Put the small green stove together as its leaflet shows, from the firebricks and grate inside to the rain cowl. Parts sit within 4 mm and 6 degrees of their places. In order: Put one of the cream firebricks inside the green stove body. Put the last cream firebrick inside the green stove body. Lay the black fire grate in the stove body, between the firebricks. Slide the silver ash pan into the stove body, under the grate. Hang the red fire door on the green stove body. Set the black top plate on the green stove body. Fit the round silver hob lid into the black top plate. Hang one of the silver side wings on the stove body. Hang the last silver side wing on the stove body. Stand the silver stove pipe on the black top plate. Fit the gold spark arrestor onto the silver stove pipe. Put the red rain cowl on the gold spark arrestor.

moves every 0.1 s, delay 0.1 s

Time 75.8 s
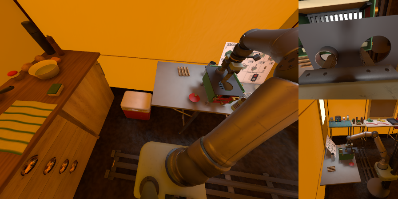C556 R617615362500600498490498401058e583534283

hold
R509498508
R519500517
R526502522
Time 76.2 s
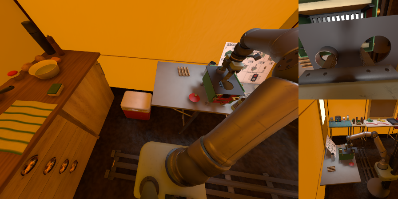C556 R620616365500600498490498401058e584535284

R527501523
R526501522
R522503520
R513506512
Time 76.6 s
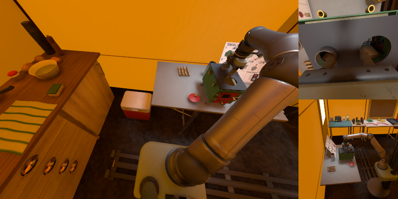C556 R632618374499600497490497401058e592546294

R505509505
R501508500
R500506500
R500503500
